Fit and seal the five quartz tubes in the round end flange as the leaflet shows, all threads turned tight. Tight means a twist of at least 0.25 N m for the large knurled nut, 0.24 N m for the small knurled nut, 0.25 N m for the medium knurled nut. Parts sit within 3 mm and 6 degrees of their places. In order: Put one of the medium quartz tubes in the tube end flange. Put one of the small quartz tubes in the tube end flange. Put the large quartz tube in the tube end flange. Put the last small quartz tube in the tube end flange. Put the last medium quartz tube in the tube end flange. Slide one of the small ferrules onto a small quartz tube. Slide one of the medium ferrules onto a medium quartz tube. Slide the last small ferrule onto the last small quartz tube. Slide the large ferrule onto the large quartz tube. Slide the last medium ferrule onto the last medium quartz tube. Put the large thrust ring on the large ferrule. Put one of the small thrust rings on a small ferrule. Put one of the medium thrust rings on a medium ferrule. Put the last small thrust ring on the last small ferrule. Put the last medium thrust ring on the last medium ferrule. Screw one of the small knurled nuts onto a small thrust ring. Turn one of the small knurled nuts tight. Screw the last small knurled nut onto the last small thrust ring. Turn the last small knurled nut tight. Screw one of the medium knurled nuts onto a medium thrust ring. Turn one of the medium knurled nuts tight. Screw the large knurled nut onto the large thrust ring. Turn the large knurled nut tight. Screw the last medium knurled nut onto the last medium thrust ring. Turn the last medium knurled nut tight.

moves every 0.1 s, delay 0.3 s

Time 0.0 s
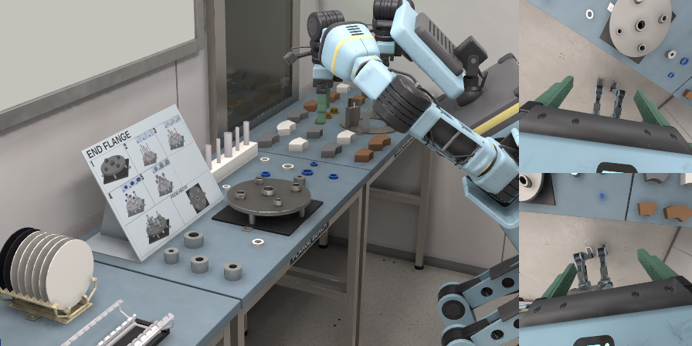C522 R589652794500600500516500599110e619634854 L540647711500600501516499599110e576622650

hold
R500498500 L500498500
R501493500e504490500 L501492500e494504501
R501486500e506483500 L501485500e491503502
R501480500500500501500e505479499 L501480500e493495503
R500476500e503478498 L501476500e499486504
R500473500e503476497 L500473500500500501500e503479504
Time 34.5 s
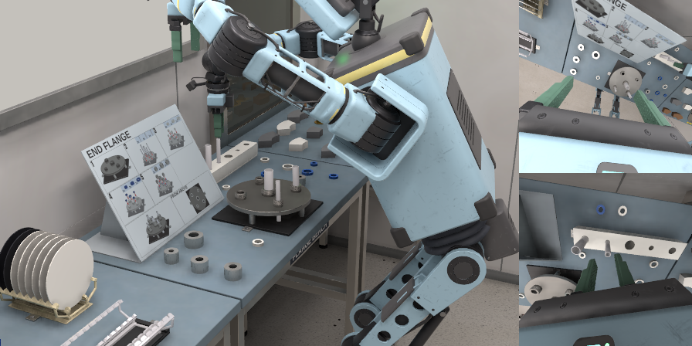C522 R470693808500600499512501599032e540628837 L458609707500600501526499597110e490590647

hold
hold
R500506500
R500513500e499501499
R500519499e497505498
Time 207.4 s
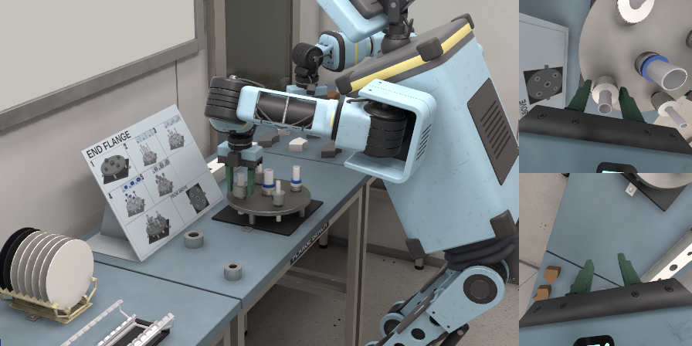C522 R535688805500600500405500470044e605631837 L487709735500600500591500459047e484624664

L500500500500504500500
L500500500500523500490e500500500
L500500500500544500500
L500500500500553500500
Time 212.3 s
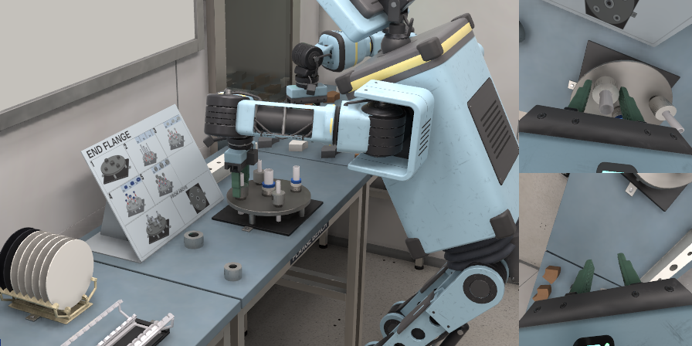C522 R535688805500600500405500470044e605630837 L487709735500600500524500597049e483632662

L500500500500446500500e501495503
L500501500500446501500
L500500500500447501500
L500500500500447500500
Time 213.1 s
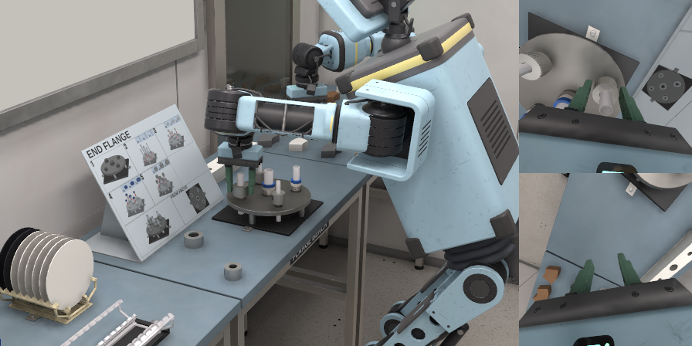C522 R535688805500600500405500470044e605630837 L487709735500600500402500520049e483630663

L500500500500446501500
L500500500500446501500e501495501
L500500500500446500500
L500500500500446500500
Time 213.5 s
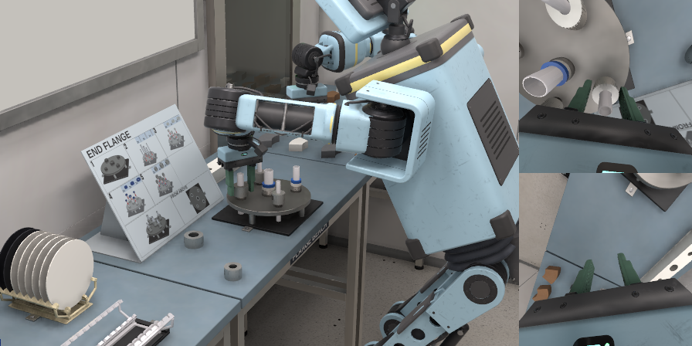C522 R535688805500600500405500470044e605631837 L487709735500600500418500443049e483629663

L500501500500446500500
L500500500500446500500e501494502
L500499500500446500500
L500499500500451501500
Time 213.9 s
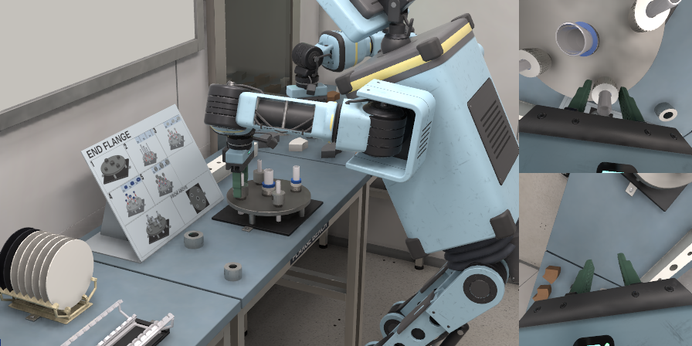C522 R535688805500600500405500470044e605630837 L487709735500600500484500401049e483628663

L500500500500469500500
L500500500500488500500
hold
L500500500500500500483
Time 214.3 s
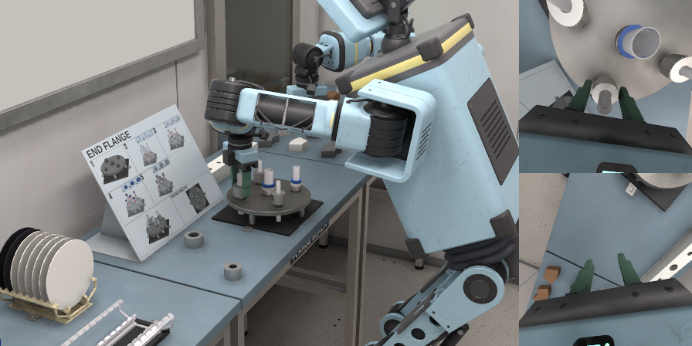C522 R535688805500600500405500470044e605630837 L487709735500600500555500416049e484626664

L500500500500501500500
hold
hold
L500500500500504500500
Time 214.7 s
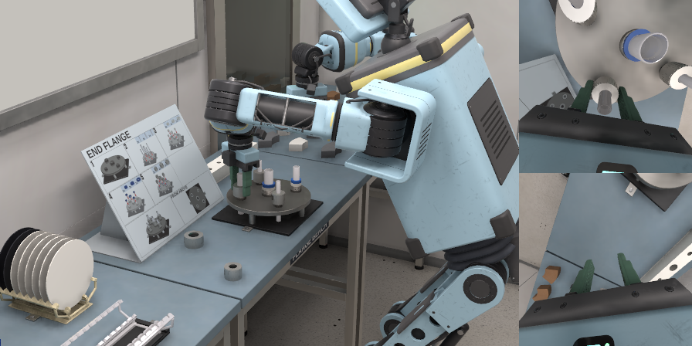C522 R535688805500600500405500470044e605630837 L487709735500600500559500419040e484625664

L500500500500522500500
L500500500500543500500
L500500500500552500500
L500500500500554500500e500501501
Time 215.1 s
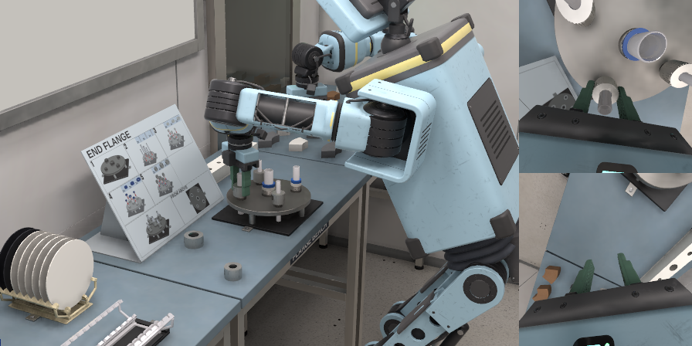C522 R535688805500600500405500470044e605630837 L487709735500600500553500415040e484626664

L500500500500554500500
L500500500500554500500
L500500500500554500500
L500500500500554500500
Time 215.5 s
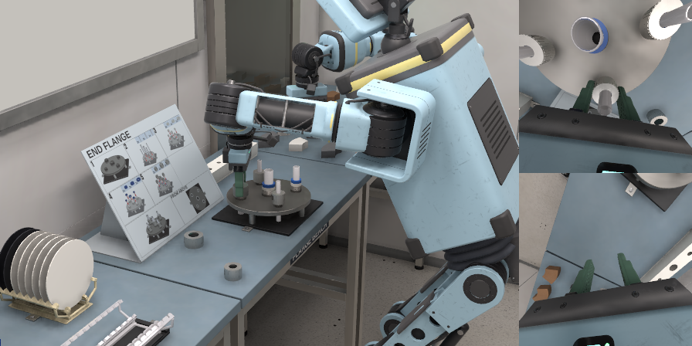C522 R535688805500600500405500470044e605630837 L487709735500600500480500402040e483627663

L500500500500555500500
L500500500499555500500e500501500
L500500500499554500500
L500500500500554500500
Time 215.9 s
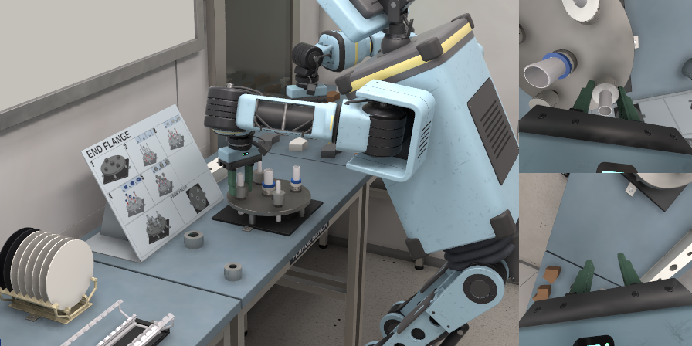C522 R535688805500600500405500470044e605630837 L487709735500600500415500447040e483629663

L500500500500554500500
L500500500500554500500e500500500
L500500500500554500500
L500500500500554500500
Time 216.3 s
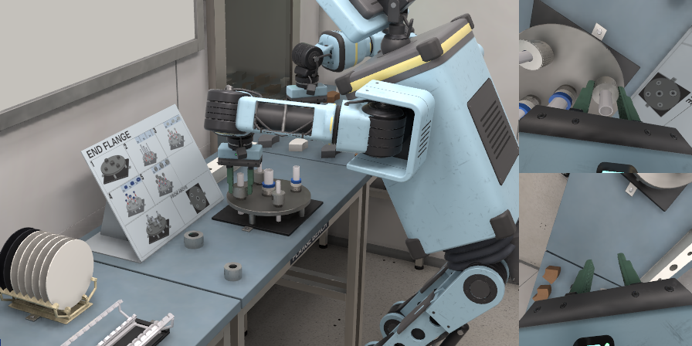C522 R535688805500600500405500470044e605631837 L487709735500600500403500526040e483630663

L500500500500554500500
L500500500500553500500
L500500500500548500500e500500501
L500500500499544500500
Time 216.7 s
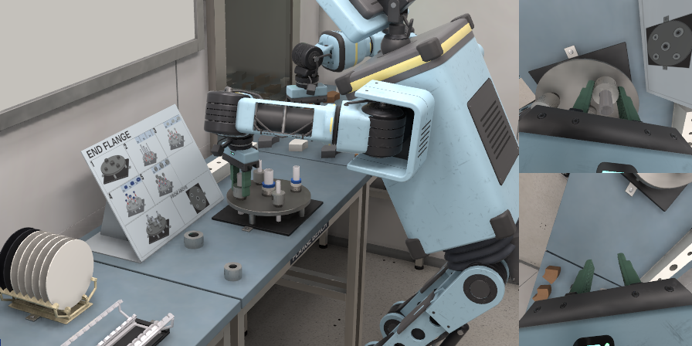C522 R535688805500600500405500470044e605631837 L487709735500600500452500588040e483631662

L501500500500542500500
L501500500500542499500
L500500500500541500500
L500500500500538500500
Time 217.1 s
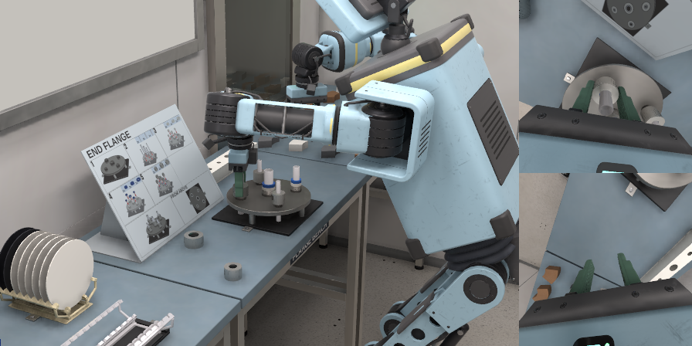C522 R535688805500600500405500470044e605631837 L487709735500600500518500598040e483631662

L500500500500525500500
hold
L500500500500502500490
hold
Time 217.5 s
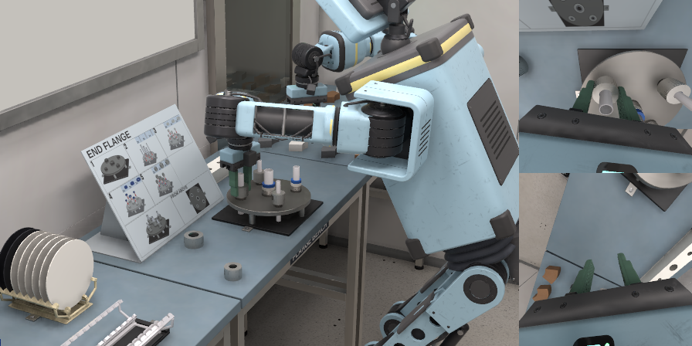C522 R535688805500600500405500470044e605631837 L487709735500600500567500574040e483632662

hold
hold
hold
L500500500500500500510
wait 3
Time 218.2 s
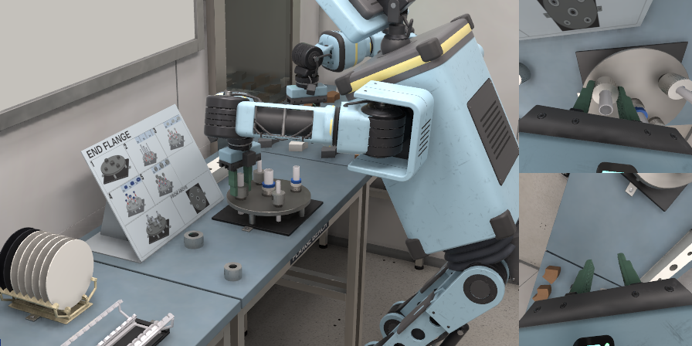C522 R535688805500600500405500470044e605631837 L487709735500600500570500571040e483633662

L500497500500496500500
L500490500500489500500e500491499
L500480500500484500500e501484500
L500471500500482500500e501481499
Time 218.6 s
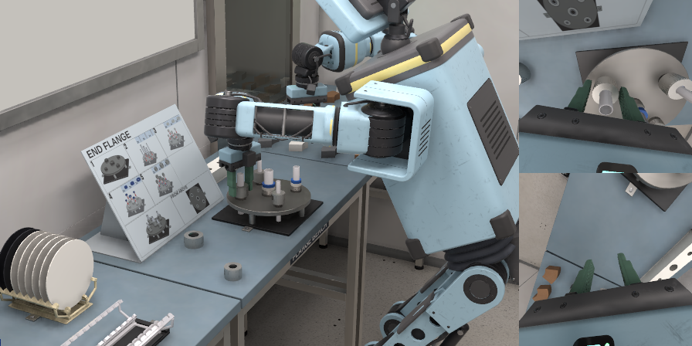C522 R535688805500600500405500470044e605631837 L487709735500600500570500572049e483633662

L499467499500481500500e501481497
L499470496499482500500e500486494
L493473490500482500517e499486487
L486481479500482500500e497490478
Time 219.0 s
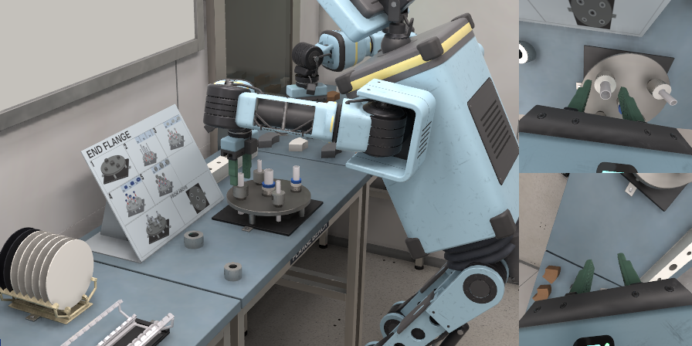C522 R535688805500600500405500470044e605630837 L487699735500600500551500586049e483626661

L479488471500482500500e497491469
L477499465500482500500
L476507465500482500500
L477518465499482499500
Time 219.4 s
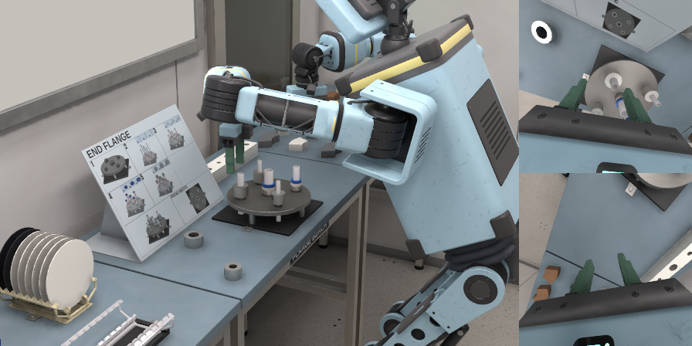C522 R535688805500600500405500470044e605631837 L483689729500600500525500597066e482620655

L478520468500482500500
L479524469500482501500
L480526469500482500500
L480526470500482500500e502509478
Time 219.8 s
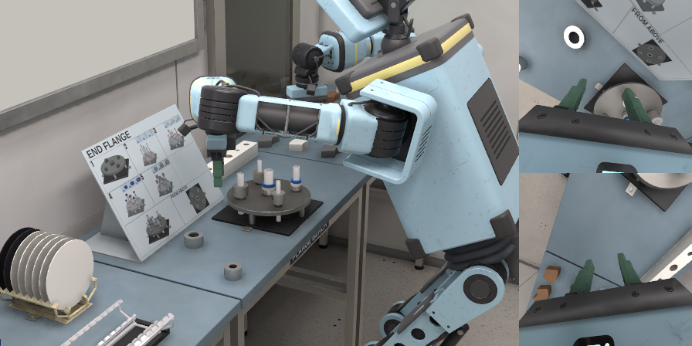C522 R535688805500600500405500470044e605631837 L473693714500600500498500600066e481622641

L481526472500482500500
L482525474500482500500
L486522478499484500500
L490515486500488501500
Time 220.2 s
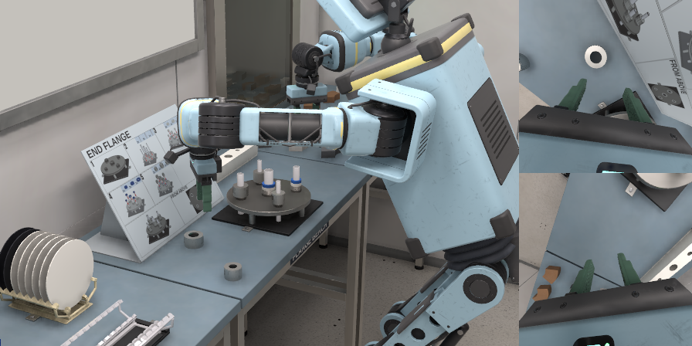C522 R535688805500600500405500470044e605630837 L464704700500600500471500596066e481627630

L495509493500492501500
L498504497
hold
hold
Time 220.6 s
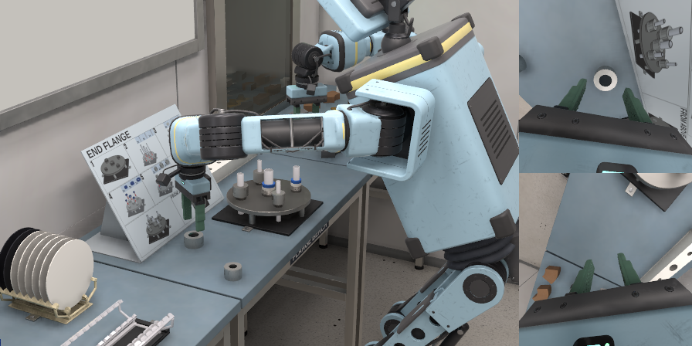C522 R535688805500600500405500470044e605630837 L459713692500600500451500587066e482631625

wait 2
L501506501
L501512501
L500518501500500499500
L500519501
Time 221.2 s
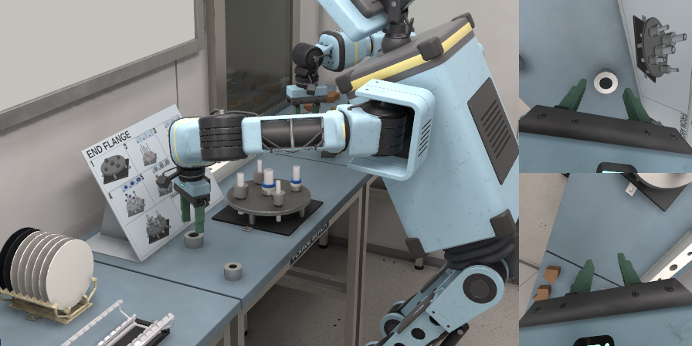C522 R535688805500600500405500470044e605630837 L458713692500600500449500586066e482632624

L501518500
L500514500
L500509500
hold
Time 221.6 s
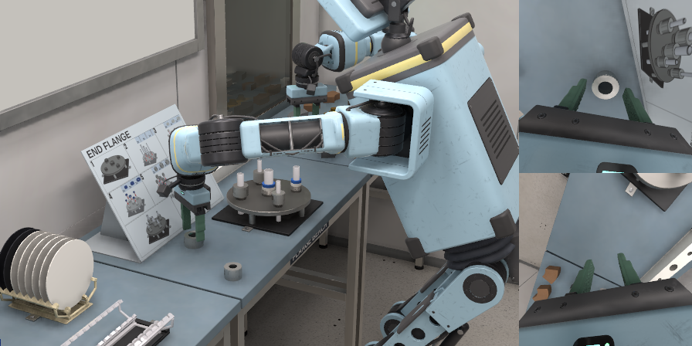C522 R535688805500600500405500470044e605630837 L459720692500600500449500586066e482635626

hold
L500499500500500500475
hold
hold
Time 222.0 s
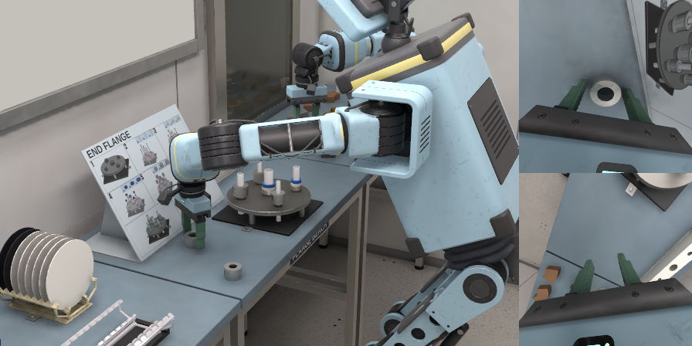C522 R535688805500600500405500470044e605630837 L459724692500600500449500586066e482637627

hold
hold
L500500500500500500492
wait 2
L500494500500492500500
L501487501500484500500e499490500
L505479506500481501500
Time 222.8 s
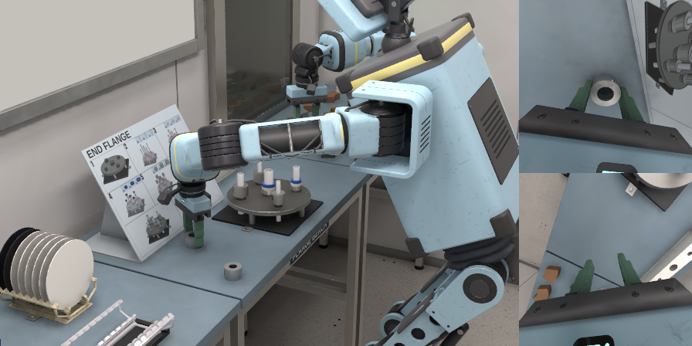C522 R535688805500600500405500470044e605630837 L459724692500600500449500586047e482637627

L511474511500481500500
L516472517500481500500
L520475521500481500500
L523476524500481500500
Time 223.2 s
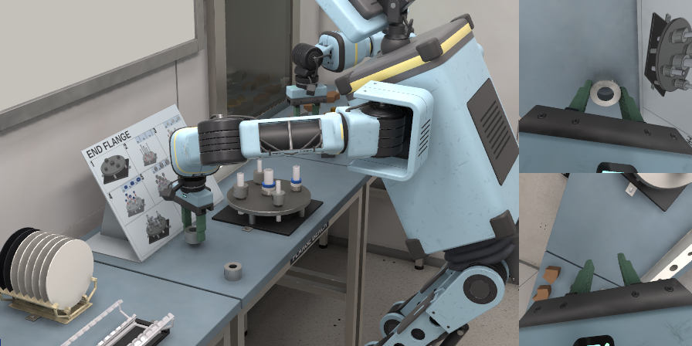C522 R535688805500600500405500470044e605631837 L460719693500600500434500575047e482634626

L525476525500481500500
L525476526500481500500
L524477525500481500500
L523478524500481500500e501484521
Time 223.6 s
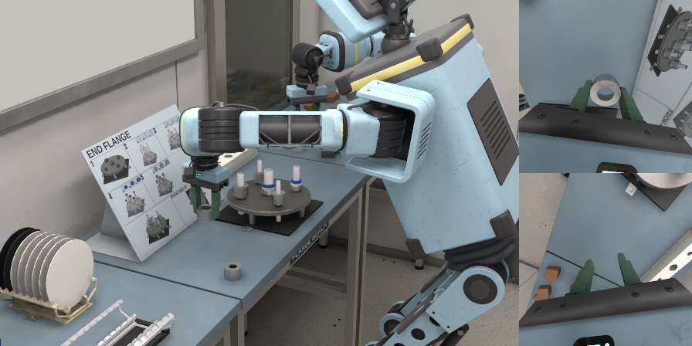C522 R535688805500600500405500470044e605631837 L468708702500600500415500553047e481629630

L524478524500481500500
L525479526500481500500
L526482526500481499500
L526482528501481500500
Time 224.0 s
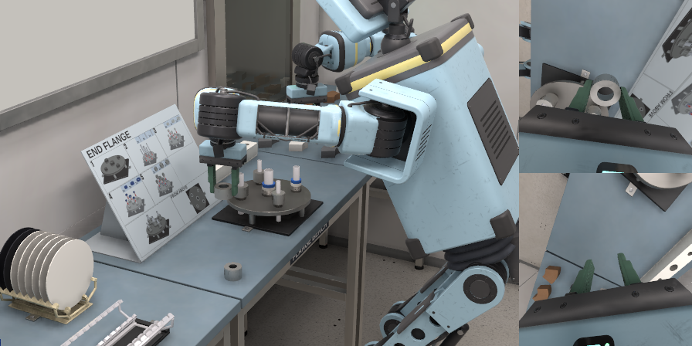C522 R535688805500600500405500470044e605630837 L478698713500600500404500527047e481623639

L527487528500481500500e505488530
L528492529500481500500
L528497529500481500500
L526501527501481500500
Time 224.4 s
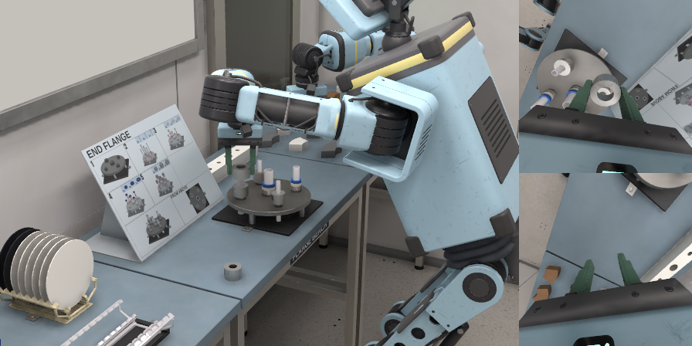C522 R535688805500600500405500470044e605630836 L489690724500600500400500499047e482618650

L522506522500481500500
L515509515500485500500
L508510509500489500500
L504506504
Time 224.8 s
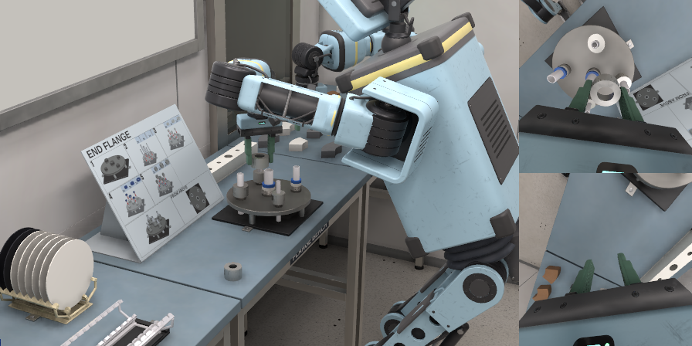C522 R535688805500600500405500470044e605630837 L501688737500600500404500470047e485615664

L501502501501498500500
hold
L500499499500500500500
hold
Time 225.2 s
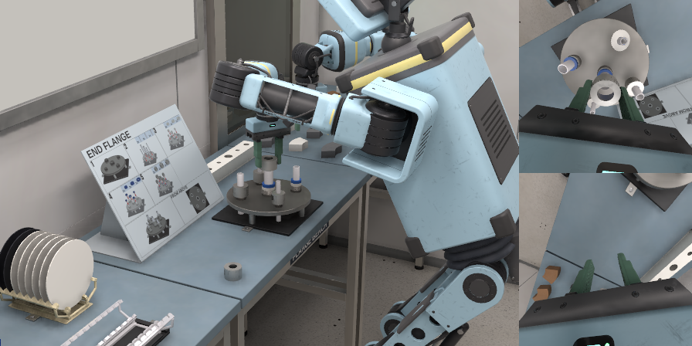C522 R535688805500600500405500470044e605630837 L506692741500600500411500455047e487617670

hold
hold
L500503500
L500506501
L500511501
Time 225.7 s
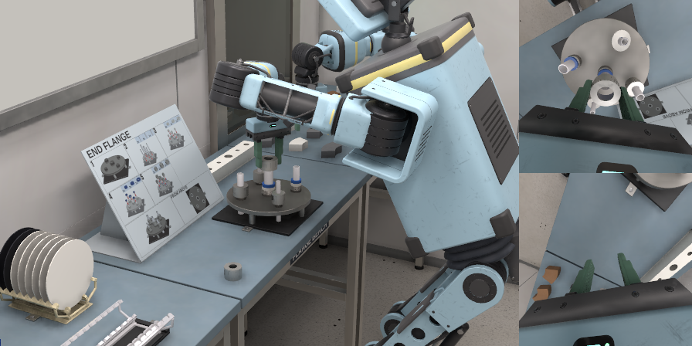C522 R535688805500600500405500470044e605630837 L506692741500600500411500454047e487617669

L500515500
L500514500
L500510500e500503502
L500507500e501500503
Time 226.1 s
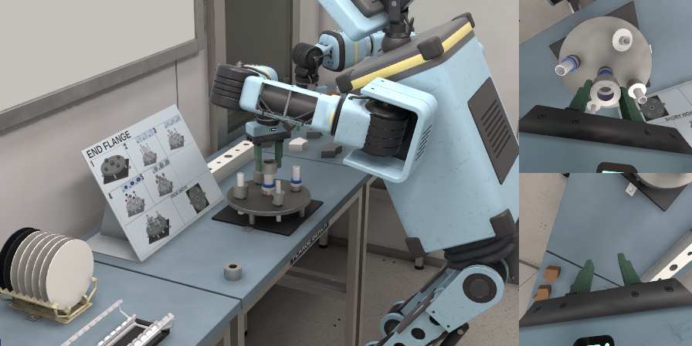C522 R535688805500600500405500470044e605630837 L506695741500600500411500454047e487619670

L500508500
L500510500
L500516499
L500516500
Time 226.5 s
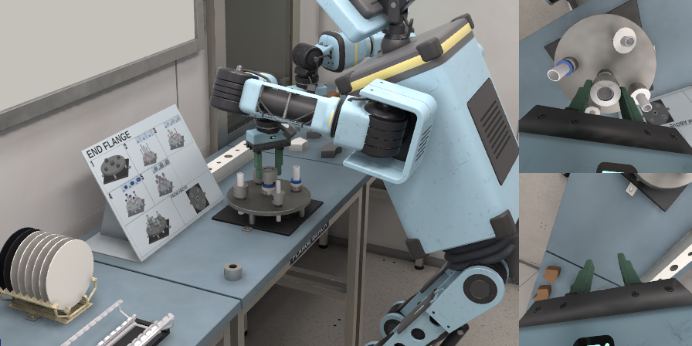C522 R535688805500600500405500470044e605631837 L506700741500600500411500454047e487621671

L500516500
L500509500
L500503500
L500502500
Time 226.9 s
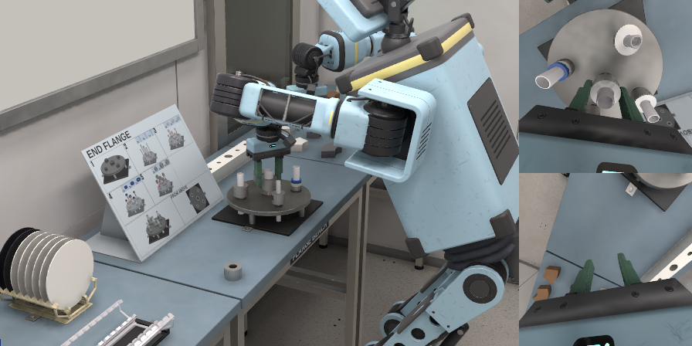C522 R535688805500600500405500470044e605630837 L506707741500600500411500454047e487624672

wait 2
L500502500500523500500
L500502500500546500500
L500502500500555500500
L500502500500556500500e500502501
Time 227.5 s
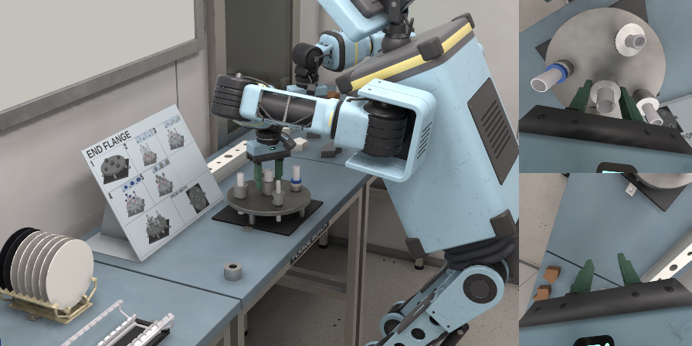C522 R535688805500600500405500470044e605630837 L506708741500600500411500454047e487625672

L500502500500556500500
L500502500500556500500
L500502500500556500500
L500502500500556500500
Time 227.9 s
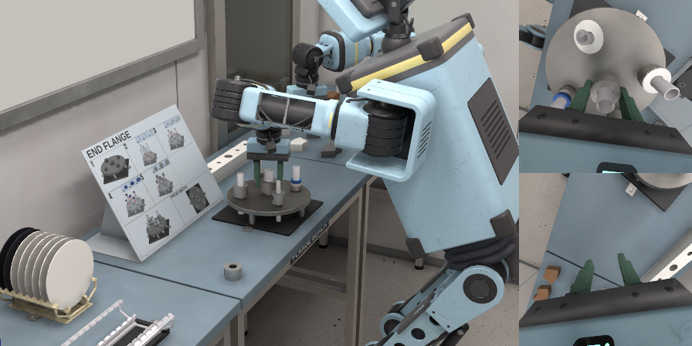C522 R535688805500600500405500470044e605630837 L506708741500600500404500526047e486627672

L500502500500557500500e500501500
L500502500500557500500
L500502500500556500500
L500502500500556500500
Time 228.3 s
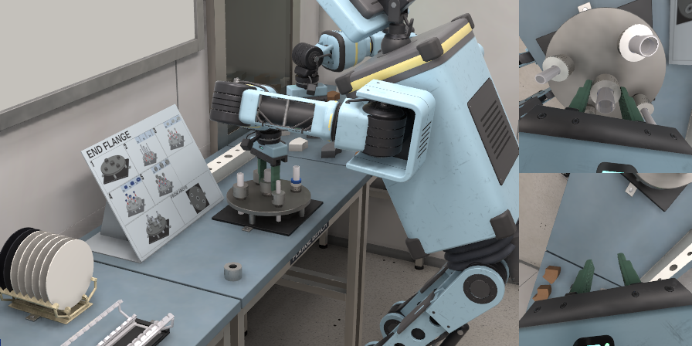C522 R535688805500600500405500470044e605630837 L506708741500600500454500589047e486628672

L500502500500556500500
L500502500500556500500e500502501
L500502500500557500500
L500502500500557500500
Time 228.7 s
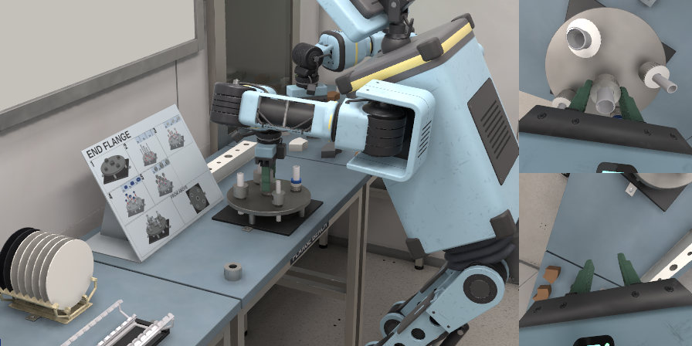C522 R535688805500600500405500470044e605630837 L506708741500600500534500594047e486629671

L500502500500556500500e500502500
L500502500500552500500
L500502500500533500500
L500502500500513500500
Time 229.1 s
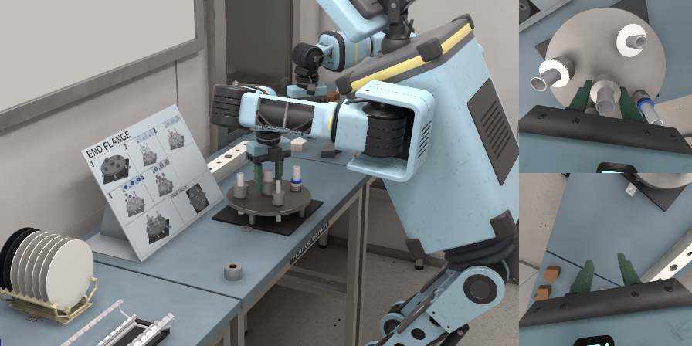C522 R535688805500600500405500470044e605631837 L506708741500600500593500538047e486630671

hold
hold
L500502500500500500510
L500502500500500500508
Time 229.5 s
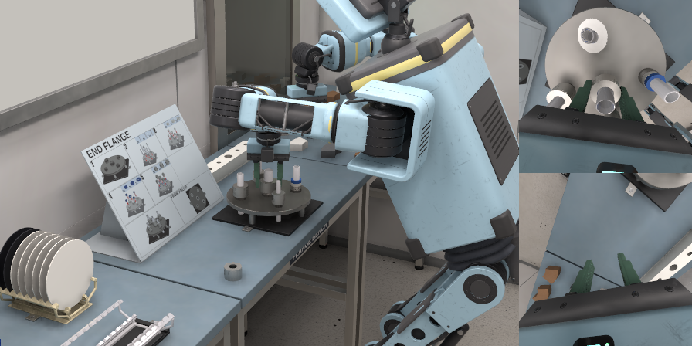C522 R535688805500600500405500470044e605631837 L506708741500600500599500489047e486630671

hold
hold
L500500500500497500500
L500500500500478500500
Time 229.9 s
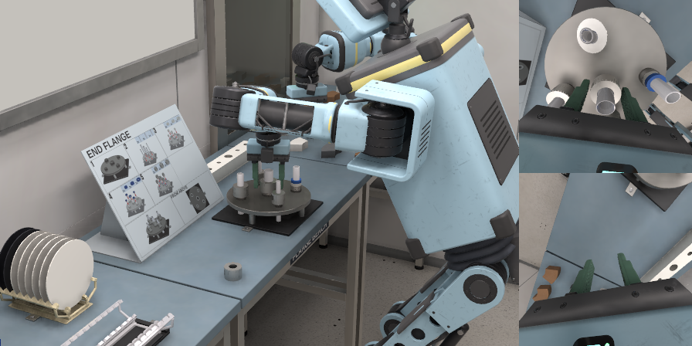C522 R535688805500600500405500470044e605631837 L506708741500600500599500489055e486630671

L500500500500457500500e501497502
L500500500500447500500
L500500500500445500500
L500500500500445500500
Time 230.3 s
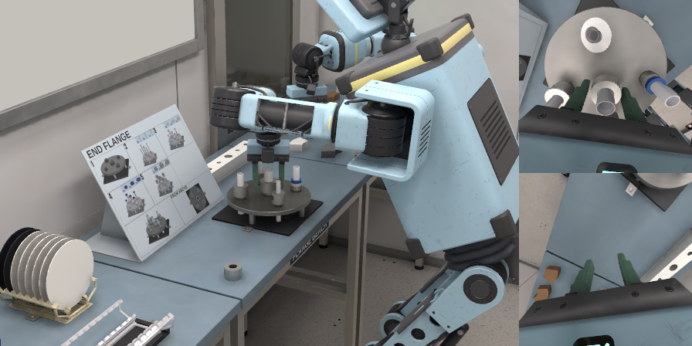C522 R535688805500600500405500470044e605631837 L506708741500600500600500503055e486631671

L500500500500445500500e501497503
L500500500500445500500
L500500500500446500500
L500500500500446500500
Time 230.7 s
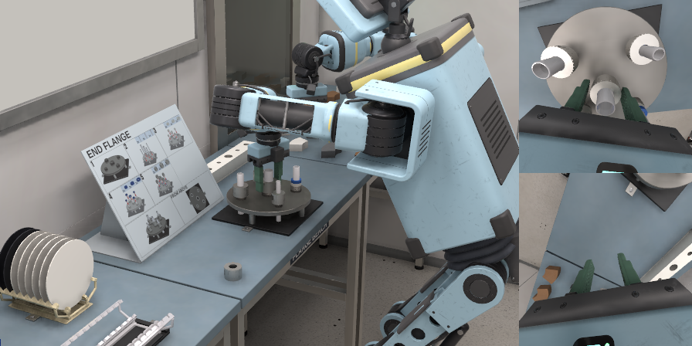C522 R535688805500600500405500470044e605630837 L506708741500600500567500574055e486630671

L500500500500445500500e501497502
L500500500500445500500
L500500500500445500500
L500501500500445500500e501496502
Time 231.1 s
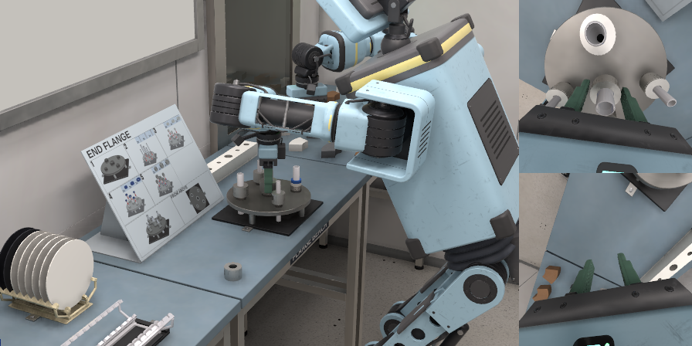C522 R535688805500600500405500470044e605631837 L506708741500600500492500600055e486629672

L500500500500445501500
L500499500500446501500
L500500500500445500500
L500500500500445500500
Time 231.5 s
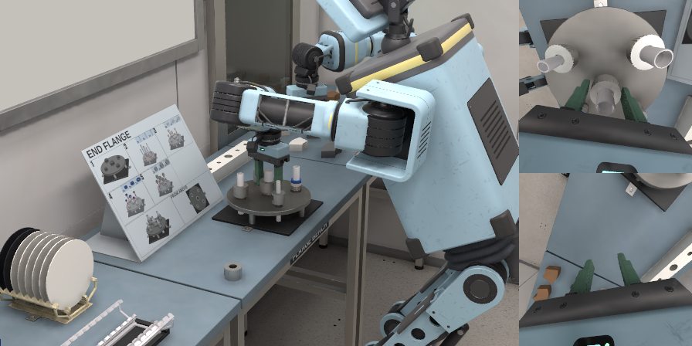C522 R535688805500600500405500470044e605631837 L506709741500600500421500561055e486628672

L500500500500446500500e501497502
L500500500500445500500
L500500500500445501500
L500500500500445501500e501495501
